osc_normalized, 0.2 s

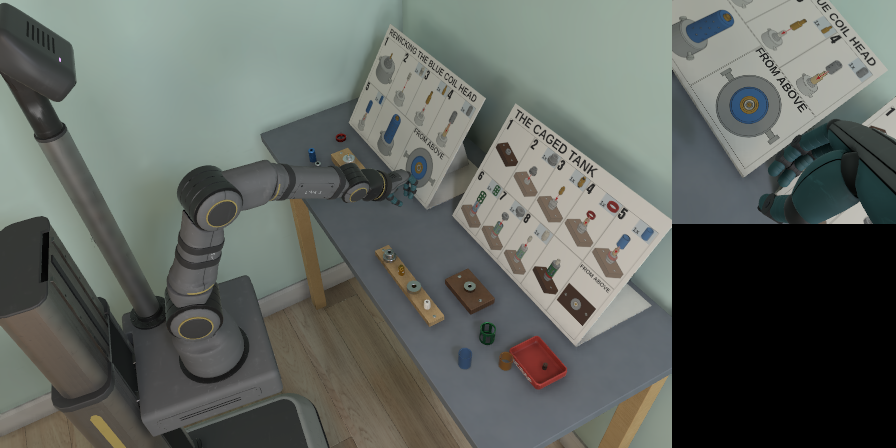R 562 158 909, 27 7 -96, 89 37 27, 16, tips 12 25 104, 20 53 105, 5 54 105. Base. Camera 192 -771 1852, 15 69 -71, 94 -32 -10

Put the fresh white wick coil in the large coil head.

[-0.140, 0.257, -0.005, -0.002, 0.018, 0.109, 0.60, 0.000, 0.000, 0.000, 0.000, 0.000, 0.000, 0.000, 0.000, 0.000, 0.000, 0.000, 0.000]
